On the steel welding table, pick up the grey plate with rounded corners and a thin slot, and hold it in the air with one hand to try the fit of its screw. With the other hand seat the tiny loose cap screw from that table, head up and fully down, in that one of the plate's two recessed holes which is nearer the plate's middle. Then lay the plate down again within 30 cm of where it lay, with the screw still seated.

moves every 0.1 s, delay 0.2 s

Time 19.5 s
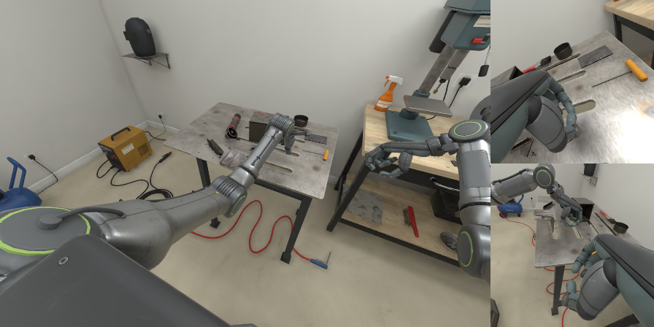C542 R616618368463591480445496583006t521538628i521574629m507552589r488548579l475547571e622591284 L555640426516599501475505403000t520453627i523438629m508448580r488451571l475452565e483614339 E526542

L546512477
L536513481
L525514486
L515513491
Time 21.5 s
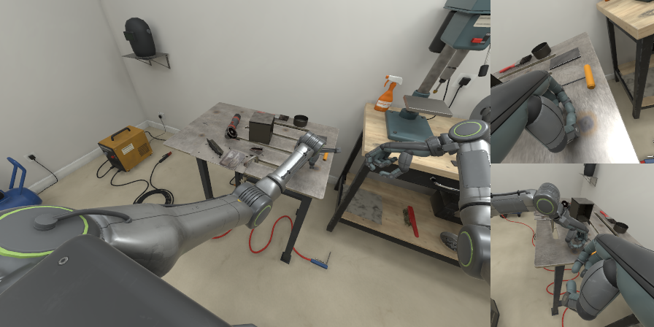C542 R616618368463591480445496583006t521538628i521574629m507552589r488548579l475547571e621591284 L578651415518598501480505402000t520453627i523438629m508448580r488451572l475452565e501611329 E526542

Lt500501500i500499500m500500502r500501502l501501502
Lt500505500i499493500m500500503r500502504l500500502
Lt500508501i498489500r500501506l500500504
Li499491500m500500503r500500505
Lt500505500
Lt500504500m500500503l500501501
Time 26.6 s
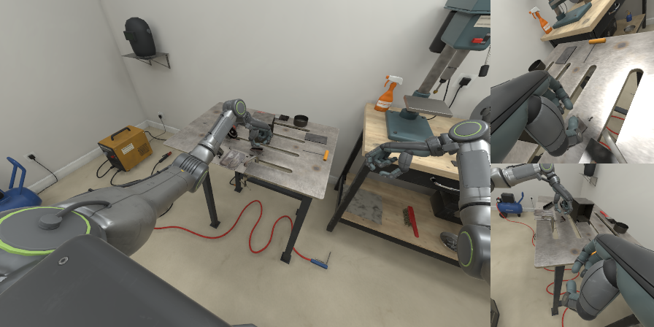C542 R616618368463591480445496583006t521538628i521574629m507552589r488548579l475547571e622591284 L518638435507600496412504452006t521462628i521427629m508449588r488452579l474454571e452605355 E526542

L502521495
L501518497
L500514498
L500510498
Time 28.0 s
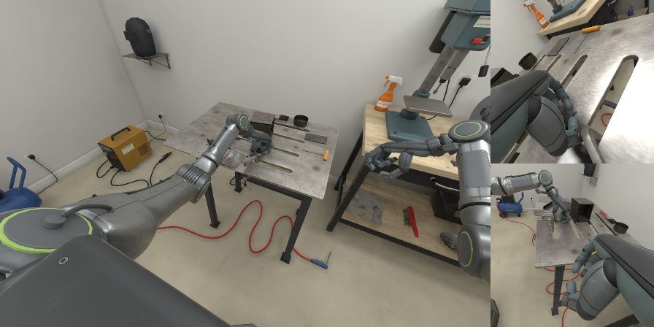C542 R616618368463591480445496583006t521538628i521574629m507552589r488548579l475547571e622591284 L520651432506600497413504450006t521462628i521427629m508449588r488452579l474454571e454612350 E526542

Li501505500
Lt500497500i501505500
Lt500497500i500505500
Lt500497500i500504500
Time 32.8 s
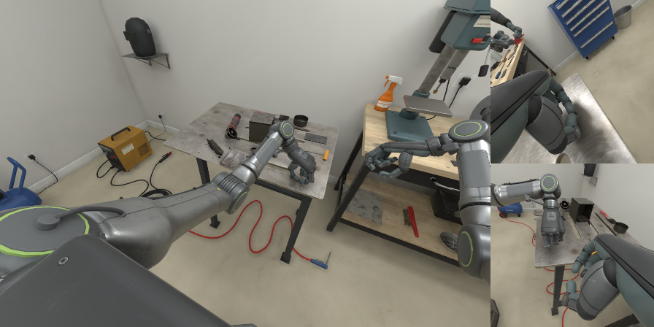C542 R616618368463591480445496583006t521538628i521574629m507552589r488548579l475547571e622591284 L559651387504600498413504549000t520455627i522437630m508447579r489451571l475452564e484612340 E526542

L498500499
hold
Lt501498500r499499499
L498500499
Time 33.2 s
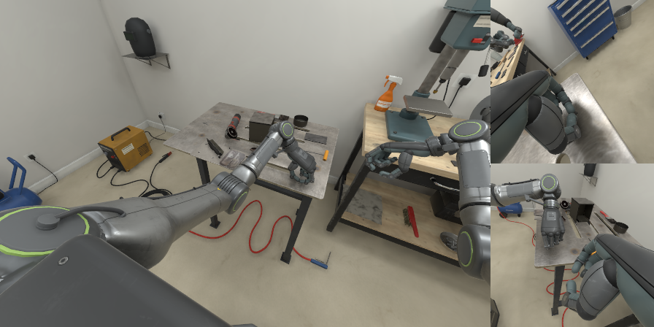C542 R616618368463591480445496583006t521538628i521574629m507552589r488548579l475547571e622591284 L558651387504600498413504549000t520455627i522437630m508447579r489451571l475452564e484612340 E526542

hold
hold
Lt500499500i500501499
Lt499500500i500501500
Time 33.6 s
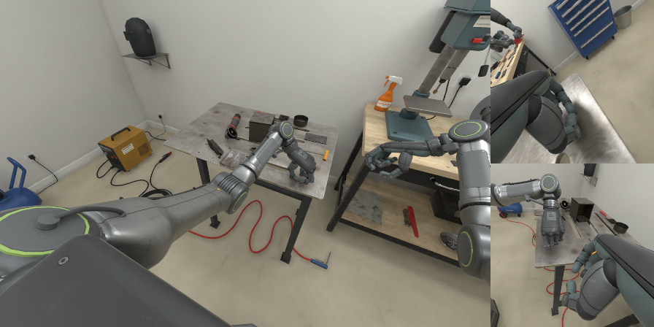C542 R616618368463591480445496583006t521538628i521574629m507552589r488548579l475547571e622591284 L558651387504600498413504549000t521455627i522437630m508447579r488450570l474452564e484612340 E526542

Lt500501500i500499500
hold
Lt501502500i500498500
Lt500502500
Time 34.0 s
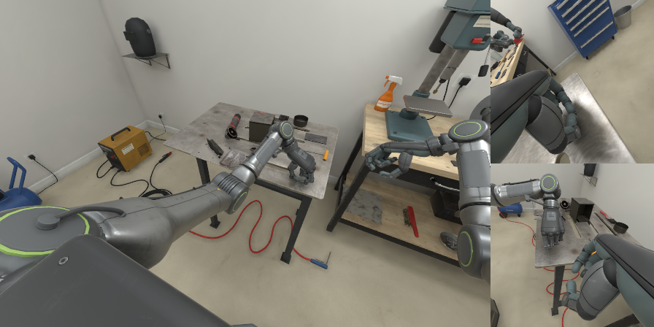C542 R616618368463591480445496583006t521538628i521574629m507552589r488548579l475547571e622591284 L558651387504600498413504549000t520456627i522437629m508447579r488450570l474452564e484612340 E526542

Lt500506500i499493500m500500501r500500501
Lt500509501i498488500m500500503r500500502l500500502
Lt500509501i498488500m499499504l500500503
Lt500507501i499495500m499499504r500500502l500500503
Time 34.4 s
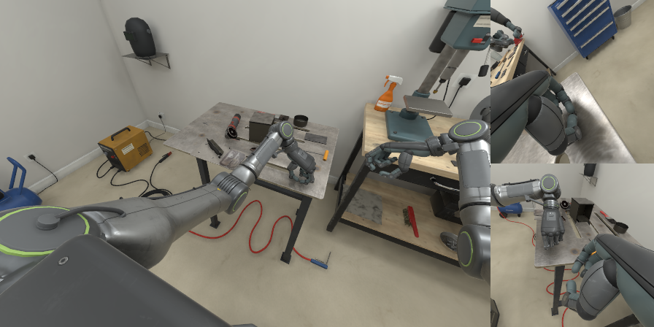C542 R616618368463591480445496583006t521538628i521574629m507552589r488548579l475547571e622591284 L558651387504600498413504549000t521458627i522434629m508447579r488451570l474452564e484612340 E526542

Li500501500m500501506r500500502
Li500503501r500500502l500500502
Lt500501502r500500502l500500502
Lt500502501r500502505l501502503
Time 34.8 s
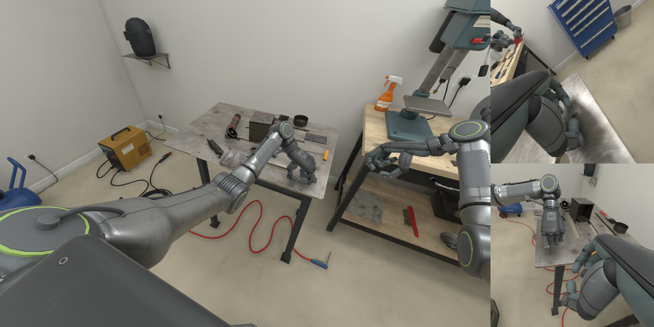C542 R616618368463591480445496583006t521538628i521574629m507552589r488548579l475547571e622591284 L558651387504600498413504549012t521467627i521425629m508448586r488451573l474452567e484612340 E526542

Lt500497501m500500501
Lt500496500
L498499499
L499494499t500500499i500502499
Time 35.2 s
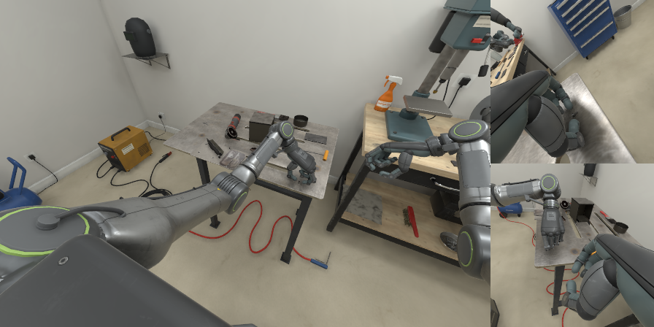C542 R616618368463591480445496583006t521538628i521574629m507552589r488548579l475547571e622591284 L558651387504600498413504549012t521467628i521426630m508449588r488452578l474454570e484612340 E526542

L499488499500499500500t500499499i501504498m500500497r500499497l501499498
L499481499499494499500m500500496r500500496l501499497
L498478500499487498500m500500496
L494475502498479497500t500499501i499497501m500500503r500500503l500501502
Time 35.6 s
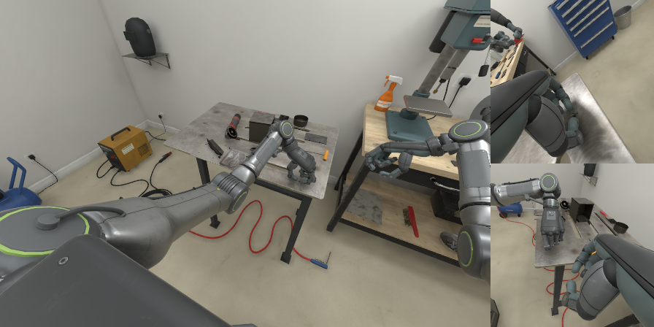C542 R616618368463591480445496583006t521538628i521574629m507552589r488548579l475547571e622590284 L558650387504600498413504549008t521464627i521428629m508449587r488452578l475454570e484612340 E526542

L489472506498472497500m500500503r500500503l500500502
L482472511497467496500l500500502
L476475516497464496500m499499501r500500501
L471481519497463496500
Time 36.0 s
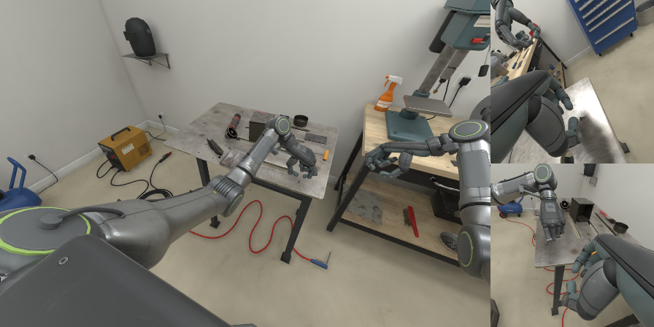C542 R616618368463591480445496583006t521538628i521574629m507552589r488548579l475547571e622591284 L557642388506600497405507530006t521462628i521427629m508449587r488452578l475454570e480616339 E526542

L468486522497462496500m500500501
L466490523497462496500
L465493524497462495500
L466494524497462495500
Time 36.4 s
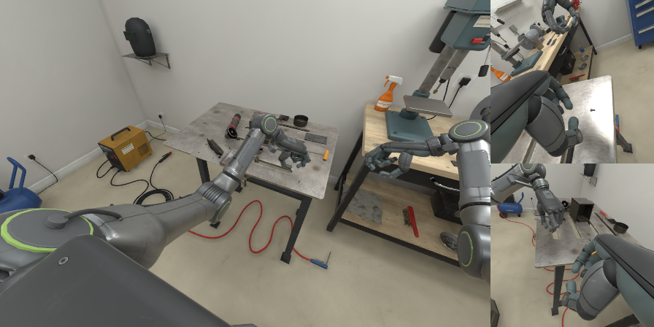C542 R616618368463591480445496583006t521538628i521574629m507552589r488548579l475547571e622590284 L549635394512599498401511488007t521462628i521426629m507448588r488452579l475453571e469622338 E526542

L466496524497462496500
L466496524497462496500
L466497524497462496500
L465498524498461497500
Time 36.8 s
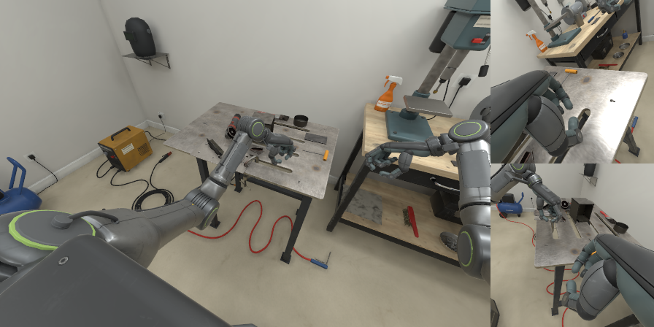C542 R616618368463591480445496583006t521538628i521574629m507552589r488548579l475547571e622590284 L537633403518598500420515442007t521462628i521426629m508448588r488452579l475453571e458628335 E526542

L466499524498461497500
L466499524497461497500
R498499499 L467500524497462497500
R493499501501498500500 L466500523497462497500
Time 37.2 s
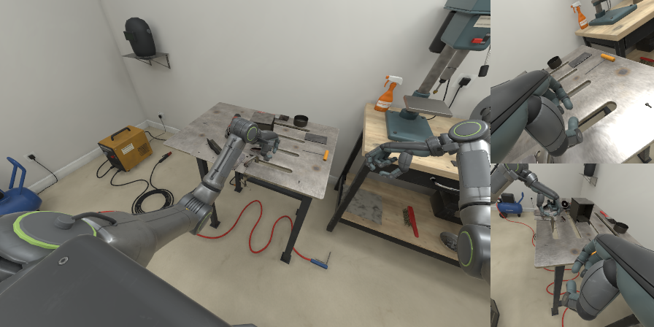C542 R616618368463591480445496583006t521538628i521574629m507552589r488548579l475547571e622590284 L527632411521598505448515416007t521462628i521426629m508448588r488452579l475453571e455630333 E526542

R486500503502497499500 L467501523498462497500
R478501506503495498500 L466501524497461497500
R470503509503493497500 L467502524497461497500
R459504513504491496500 L467502524497461497500
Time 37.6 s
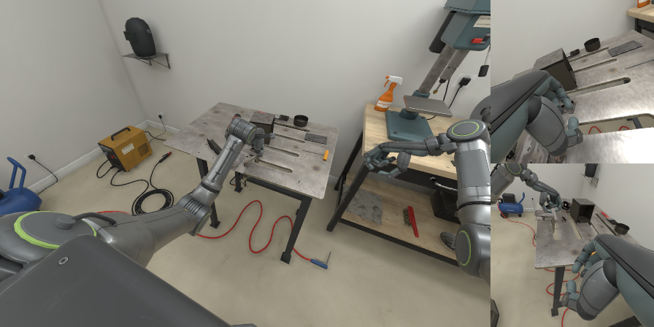C542 R615618369463591480443495582006t521538628i521574629m507552589r488548579l475547571e621591285 L516632419522597510489513401007t521462628i521426629m508448588r488452579l475453571e454631333 E526542

R449505516506488495500 L468503524497461497500
R440508519507486495500 L468504524497461497500
R435510521508485494500 L468505523497461498500
R433512522508484494500 L469507522497462498500
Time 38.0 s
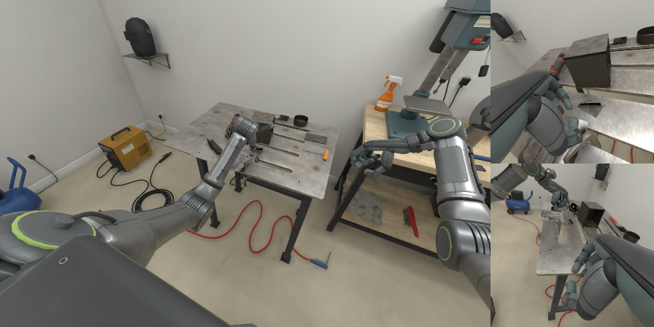C542 R603620373469593481436494576006t521538628i521574629m507552589r488548579l475547571e613592289 L505633428521596516533509406007t521462628i521426629m508448588r488452579l475453571e456628335 E526542

R433514522508484494500 L471509521497464498500
R434517521508484494500 L476511517497469498500
R436521520508484494500 L482511512498475499500
R443526517507485494500 L489508506499484500500
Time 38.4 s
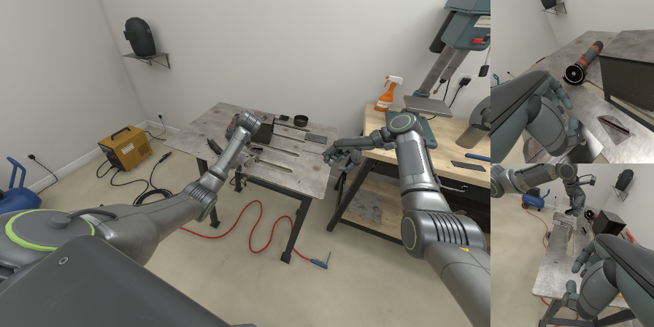C542 R582624381478596484423493563006t521538628i521574629m507552589r488548579l475547571e599593296 L495636436517596521570503429007t521462628i521426629m508448588r488452579l475453571e459622341 E526542

R453528514507487494500
R467528508506490495500 L499500499500497500500
R479525504505492497500
R490517500503495498500
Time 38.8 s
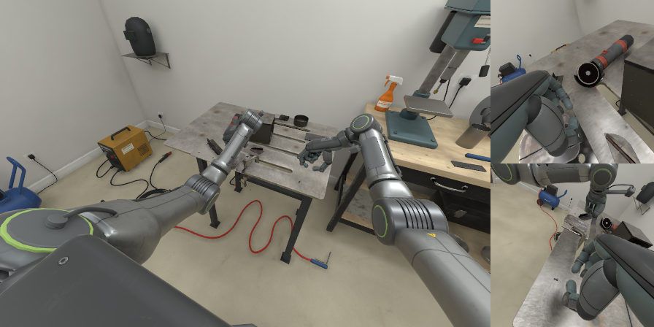C542 R563633388488599489412494548006t521538628i521574629m507552589r488548579l475547571e585589302 L490639439513596523584501446007t521462628i521426629m508448588r488452579l475453571e462618343 E526542

hold
hold
R500499497501500500500
hold
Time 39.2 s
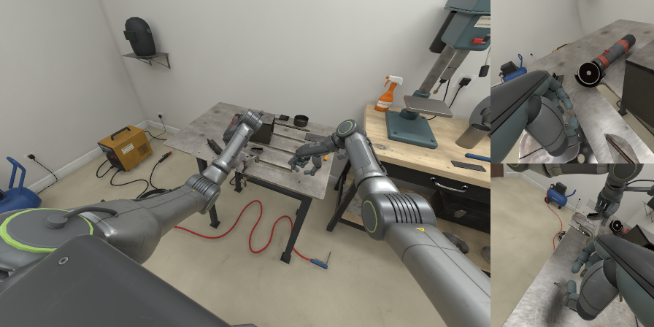C542 R558640390491599492409496541006t521538628i521574629m507552589r488548579l475547571e580588304 L490639439513596523585501447007t521462628i521426629m508448588r488452579l475453571e462618344 E526542

hold
hold
hold
R500498496 L502498498
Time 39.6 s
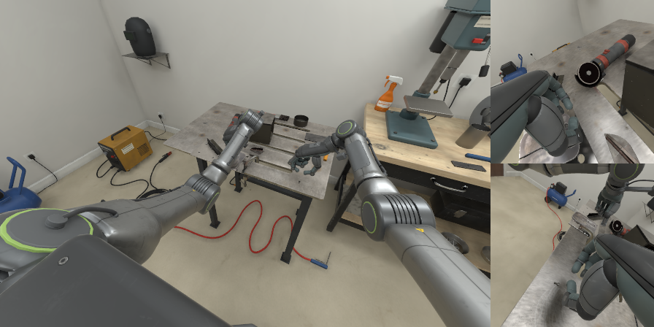C542 R558640390491599492409495541006t521538628i521574629m507552589r488548579l475547571e580588303 L490639439513596523585501447007t521462628i521426629m508448588r488452579l475453571e462618344 E526542

hold
hold
hold
hold
L501508499
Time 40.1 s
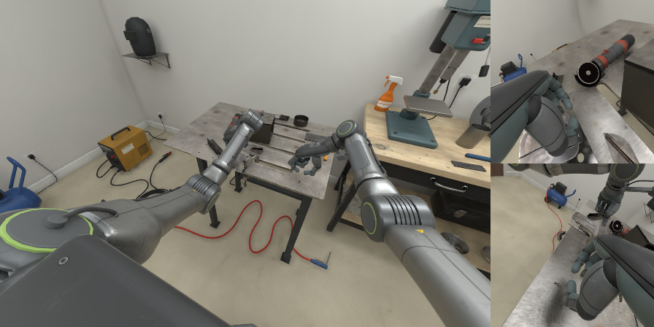C542 R558640390491599492409495541006t521538628i521574629m507552589r488548579l475547571e580589303 L491639439513596523585501447007t521462628i521426629m508448588r488452579l475453571e462618344 E526542

L502517498500499500500
L502522498
L501520498
L500516498
L500513498
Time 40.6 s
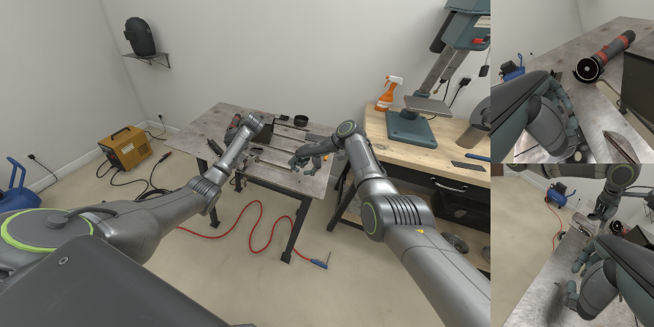C542 R558640390491599492409495541006t521538628i521574629m507552589r488548579l475547571e580589303 L491645439513597522585501447007t521462628i521426629m508448588r488452579l475453571e463619342 E526542

L499508495
L497503491
L495499487
L493498484
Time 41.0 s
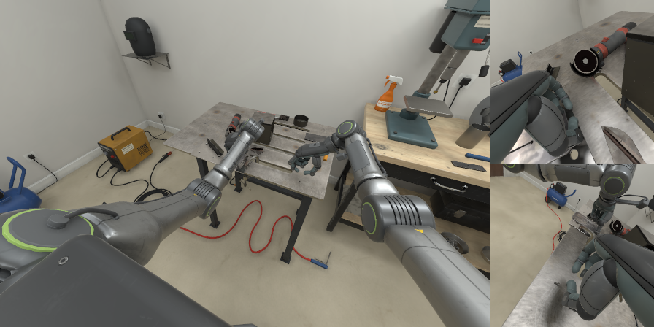C542 R558640390491599492409495541006t521538628i521574629m507552589r488548579l475547571e580589303 L491649439513597522585501448007t521462628i521426629m508448588r488452579l475453571e463621341 E526542

L492499481
L491500480
L491500480t498501500i500501500
L491500481t498501501
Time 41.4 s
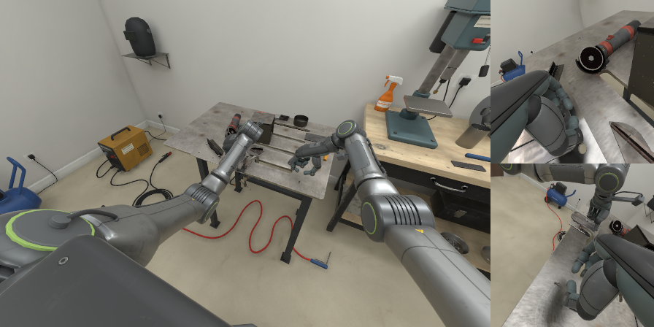C542 R558640390491599492409495541006t521538628i521574629m507552589r488548579l475547571e580589303 L489649435513596523585501448006t522461628i521426629m508448588r488452579l475453571e460624338 E526542

L492500483
L494500486i500501501
L496496491499500501500t498501501
L499492495500500501500
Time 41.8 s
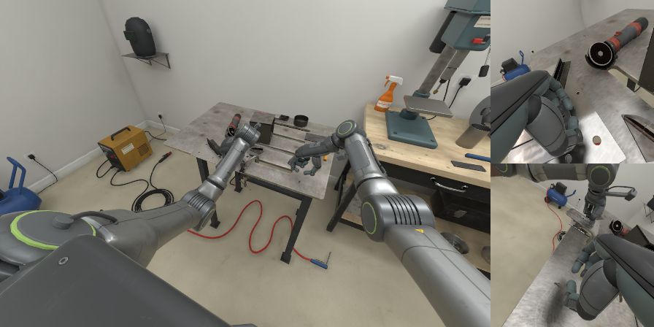C542 R558640390491599492409495541006t521538628i521574629m507552589r488548579l475547571e580589303 L486649429513596523585501448006t521461628i521426629m508448588r488452579l475453571e458628334 E526542

L499486496502500500500
L498479494504500498500i500500499
L496472490507500496500t501500499
L495467487510500495500
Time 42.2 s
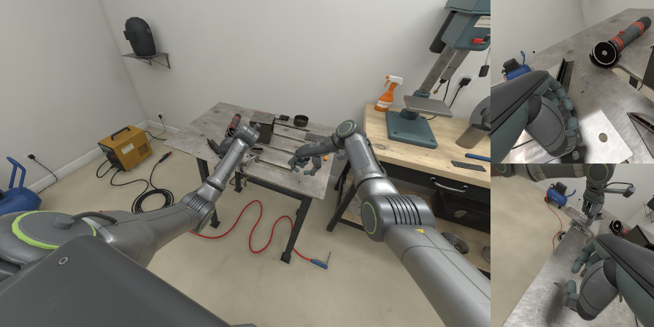C542 R558640390491599492409495541006t521538628i521574629m507552589r488548579l475547571e580589303 L485647427513596523585501448007t520462629i521427630m508448588r488452579l475453571e457629334 E526542

L494464485512500494500
L494464486512500494500
L495474489509500496500
hold
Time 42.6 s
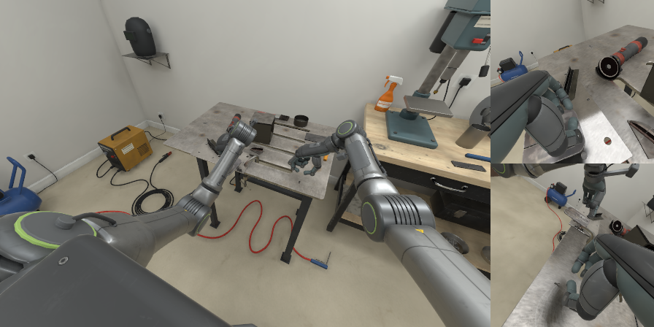C542 R558640390491599492409495541006t521538628i521574629m507552589r488548579l475547571e580589303 L484637424518593533585502448007t520462628i521427630m508448588r488452579l475453571e454631332 E526542

L499495497502500499500
R500499497
hold
hold
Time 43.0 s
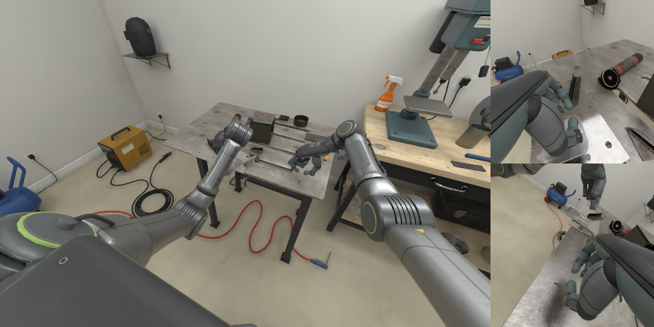C542 R558640390491599492409495541006t521538628i521574629m507552589r488548579l475547571e580589304 L483631422521589540585503448007t520462628i521427630m508448588r488452579l475453571e451633330 E526542

L501498498t500500502i500499502m500500501
Lt501508510i498488512m499499509
Lt500523519i499471520m498485539
Lt501541517i503459515m497453556
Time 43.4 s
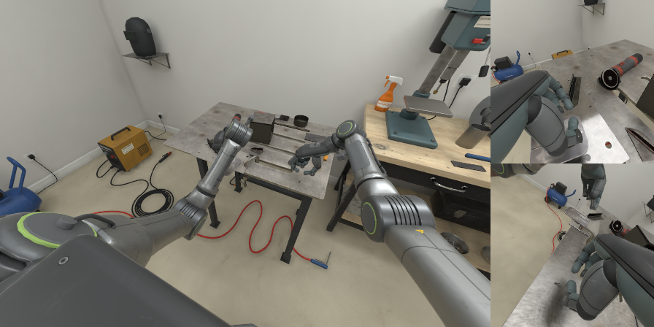C542 R558640390491599492409495541006t521538628i521574629m507552589r488548579l475547571e580589303 L483631422522589540585503448008t520463629i521426632m508449589r488452579l475453571e451633330 E526542

Lt500536508i508466504m499438545
Lt498521501m501453518
Lt497511498i504493499m503480502
Lm502486499
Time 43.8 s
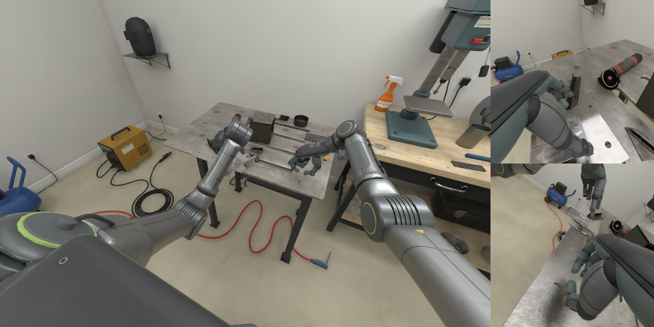C542 R558640390491599492409495541006t521538628i521574629m507552589r488548579l475547571e580589303 L483631422522589540585503448105t520507648i526379649m505389650r488452579l475453571e451633330 E526542

Li501499500
L499498498500500498500t499495501i501505501m500504500
L495496493501499492500t499491501i500509501m500512500
L490494487502498483500t500489501i500510500m500511500
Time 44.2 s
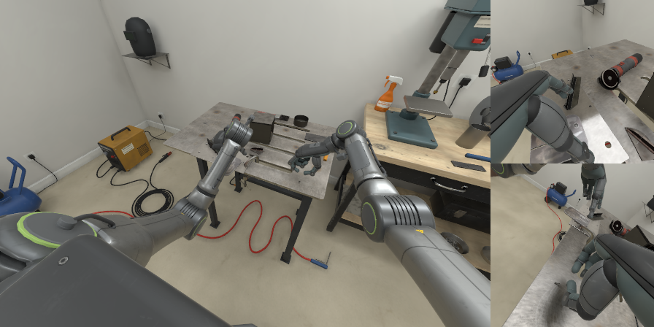C542 R558640390491599492409495541006t521538628i521574629m507552589r488548579l475547571e580589303 L483631422522589540585503448114t518512647i528376649m507377649r488452579l475453571e451633330 E526542

L484492480502497475500t500490500i500509500m500508500
L480491476502497469500t500490500i500509500m500509500
L477491473501496466500t500490500i500510500m500510500
L475493471500496464500t500496500i500509500m500505500
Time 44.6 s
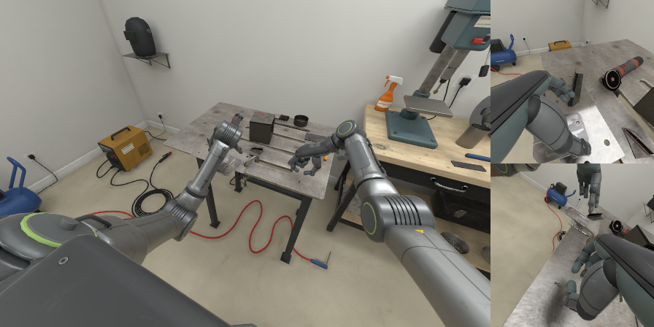C542 R558640390491599492409495541006t521538628i521574629m507552589r488548579l475547571e580589303 L480629419537582543586487450090t518498648i528390649m507392649r488452579l475453571e443634330 E526542

L474494470498496464500t500497500i500504500m500503500
L474497470497496464500t500497500i500503500
L473499471495495464500
L473503471494494464500m500502500
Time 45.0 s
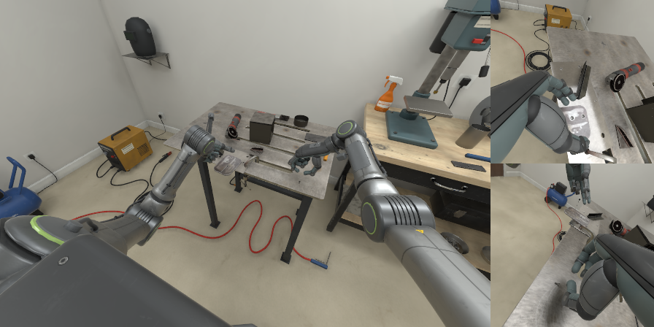C542 R558640390491599492409495541006t521538628i521574629m507552589r488548579l475547571e581589303 L473626410564561546577455454074t518491648i528399649m507399649r488452579l475453571e415633325 E526542

L473506472492494464500t500490500i500505500m500506499r500499497l500500498
L475511473491494465500t500501500i501500500m500501500r500499500l500500501
L477516475490494465500t500501500i500499500m500498500r500500501
L480522479490493465500
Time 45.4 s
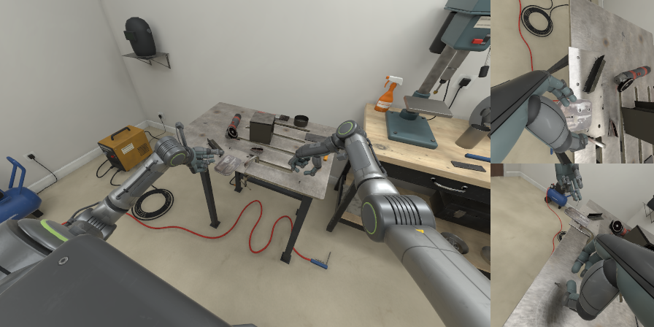C542 R559640390491599492409495541006t521538628i521574629m507552589r488548579l475547571e581589304 L466627402580535549555425463063t518484648i528403649m507404649r488452577l474453570e385625315 E526542

L484527483490493465500l501500500
L488530487491492466500
L492531491492490467500
L495530494493489469500
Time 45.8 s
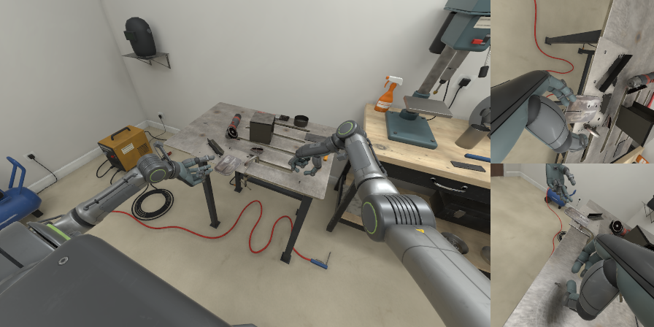C542 R559640390491599492409495541006t521538628i521574629m507552589r488548579l475547571e581589304 L460633396585508553524406476069t518488648i528401649m507401649r488452579l475453571e368618300 E526542

L498527496494490473500
L500521497495492479500
L501513498497495487500
hold
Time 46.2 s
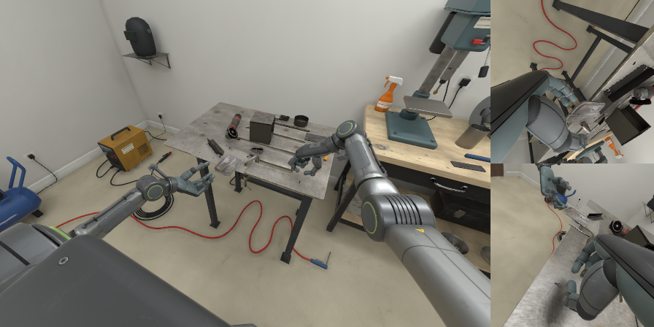C542 R559640390491599492409495541006t521538628i521574629m507552589r488548579l475547571e581589304 L458642395577484562492401485069t518488648i528401649m507401649r488452579l475453571e369625287 E526542

hold
hold
hold
R499501496 L503501501t500499500i500502500m500502500
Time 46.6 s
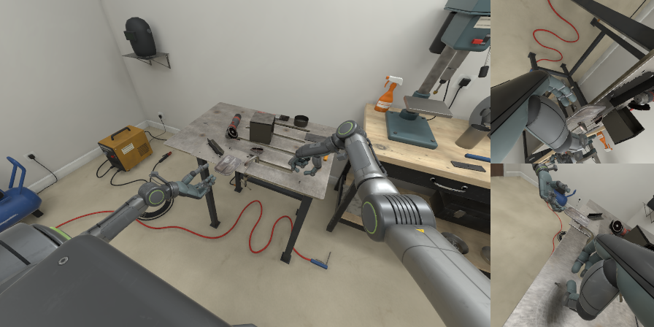C542 R559640390491599492409495541006t521538628i521574629m507552589r488548579l475547571e581588304 L458644395573479565485402486069t518488648i528401649m507401649r488452579l475453571e372629283 E526542

R499505494500499500500 L506504504t500496500i500505500m500505500
R498508492 L510506507
R498510492 L512507509t500496500i500505500m500505500
R498511493500499500500 L513506510t500496500i500505500m500505500
R499511495 L513505511t500496500i500505500m500505500
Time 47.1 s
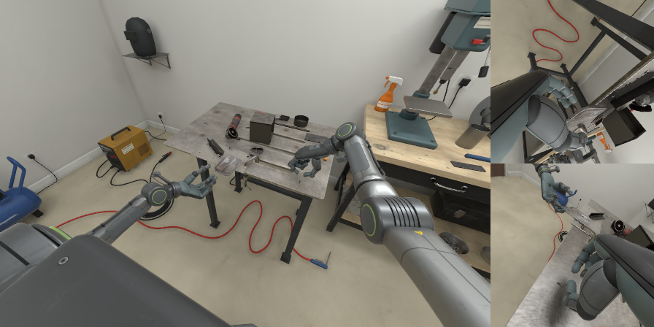C542 R558642389492599492409495540006t521538628i521574629m507552589r488548579l475547571e581590303 L460646396573479565485402486061t518484648i528406649m507405649r488452579l475453571e374631284 E526542

R499510496 L513504511t500496500i500505500m500505500
R500510497 L513502510t500496500i500506500m500505500
R500508497 L510501508t500495500i500506500m500505500
R500507497 L509500506t500495500i500506500m500505500
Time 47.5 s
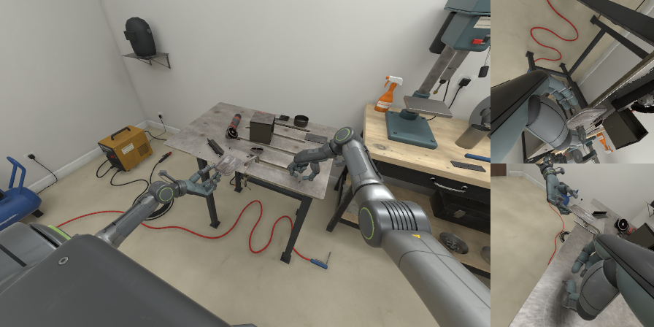C542 R558646388492599492408496540006t521538628i521574629m507552589r488548579l475547571e580592302 L464648400573479565485402486050t518479648i528412649m507412649r488452579l475453571e380635287 E526542

R500505497 L507500504t499495500i500506500m500505500
R500505497 L506499503t499494500i500506500m500505500
R500504497 L504499503t500494500i500506500m500505500
R500503497 L504498502t500494500i500506500m500505500
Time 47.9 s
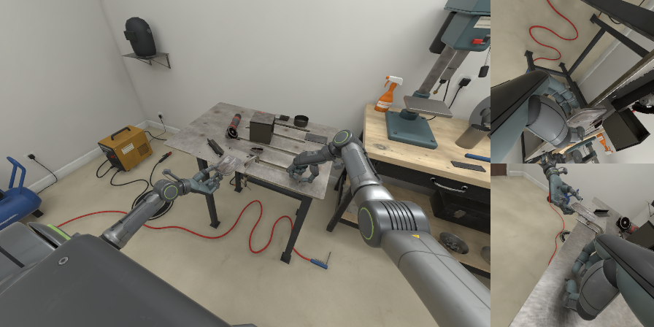C542 R558649388492599492408496539006t521538628i521574629m507552589r488548579l475547571e580592302 L467649403573479565485402486036t518473649i528420649m507418649r488452579l475453571e384637289 E526542

R500502497 Lt500494500i500506500m500505500
R500502497 Lt500494500i500506500m500505500
R500502498 Lt500494500i500506500m500505500
Lt500494500i500506500m500505500
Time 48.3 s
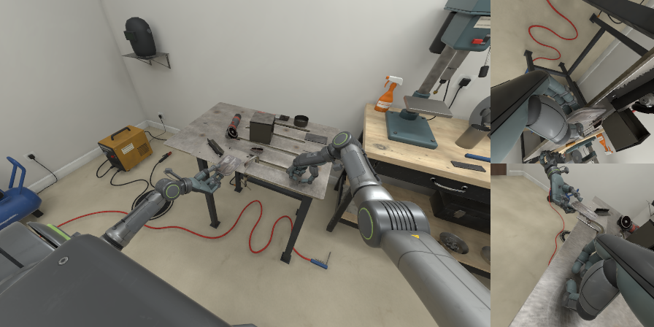C542 R558650387492599492408496540006t521538628i521574629m507552589r488548579l475547571e580592302 L468648404573479565485402486021t518466649i528428650m507425649r488452579l475453571e385637290 E526542

R500500498 L500499499t500494500i500507500m500505500
R501501497 Lt500494499i500502499m500505500
Lt500494499m500505500
R500501497 Lt500494500m500505500
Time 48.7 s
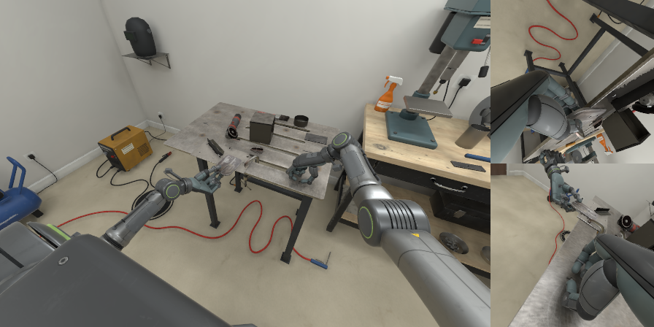C542 R558651388492599492408496539006t521539628i521574629m507552589r488548579l475547571e580592303 L468649404573480565485402486006t518457648i529434650m507432649r488452579l475453571e385637290 E526542

R500501497t499499501 Lt500499499i500502499m500501499
Lt501485494i498510497m500507496r500500498l500500498
Lt503470486i496517494m499514492r500500496l500500497
Rt499499502 Lt505461480i495521491m498519489
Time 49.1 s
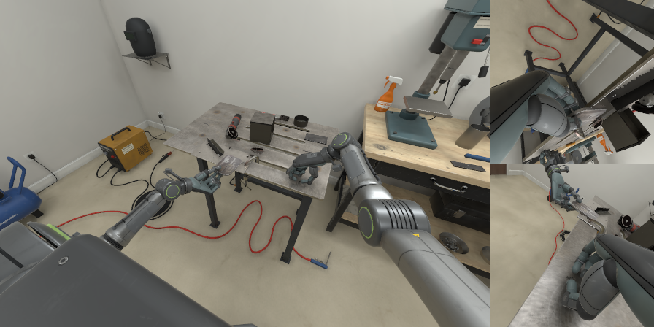C542 R558651388492599492408496539006t521539627i521574629m507552589r488548579l475547571e580592303 L468649404573479565485402486004t518455648i529434649m507434649r488452579l475453571e385637290 E526542

Lr500500496l501499497
Rt499498502 Lt505461480i496521490r500500497l501499497
R500500497 Li496520491m495518490r500500497l501499497
R501498496 Lt506461480r500499497l500500497
